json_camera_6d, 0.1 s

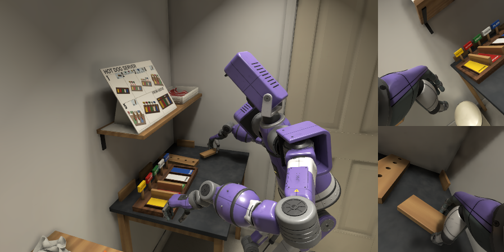R 175 173 1721, -6 96 27, -66 -24 71, 50, tips 16 13 124, 21 78 125, 4 77 126, -12 76 121. L -50 353 935, -22 87 43, 89 36 -29, 25, tips 15 -27 124, 21 -67 125, 4 -67 126, -13 -67 122. Base. Camera 792, -2 -94 -34
{"right": {"position": [0.175, 0.173, 1.721], "rotation": [-0.750, 0.140, -0.646, -0.659, -0.242, 0.712], "gripper": 0.050, "thumb": [0.016, 0.013, 0.124], "index": [0.021, 0.078, 0.125], "middle": [0.004, 0.077, 0.126], "ring": [-0.012, 0.076, 0.121]}, "left": {"position": [-0.050, 0.353, 0.935], "rotation": [0.407, -0.323, 0.854, 0.887, 0.362, -0.286], "gripper": 0.025, "thumb": [0.015, -0.027, 0.124], "index": [0.021, -0.067, 0.125], "middle": [0.004, -0.067, 0.126], "ring": [-0.013, -0.067, 0.122]}, "base": [0.000, 0.000, 0.000]}

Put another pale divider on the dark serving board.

{"right": {"position": [0.175, 0.168, 1.720], "rotation": [-0.750, 0.139, -0.647, -0.659, -0.241, 0.712], "gripper": 0.035, "thumb": [0.016, 0.034, 0.121], "index": [0.021, 0.070, 0.124], "middle": [0.005, 0.067, 0.123], "ring": [-0.012, 0.072, 0.121]}, "left": {"position": [-0.050, 0.353, 0.935], "rotation": [0.407, -0.323, 0.854, 0.887, 0.362, -0.286], "gripper": 0.025, "thumb": [0.015, -0.027, 0.124], "index": [0.021, -0.066, 0.125], "middle": [0.004, -0.066, 0.125], "ring": [-0.013, -0.067, 0.122]}, "base": [0.000, 0.000, 0.000]}
